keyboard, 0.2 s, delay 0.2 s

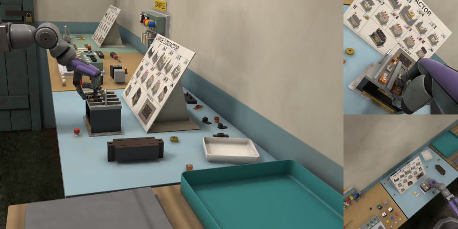R -249 371 1192, 5 100 1, 95 -5 30, 4, tips 15 31 122, 15 65 123, 7 33 82, -8 31 76, -18 32 68. Base. Camera 479, 2 34 94, 100 -5 0

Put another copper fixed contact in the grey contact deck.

> a3 r10 w10 i1 e6 j1 z3
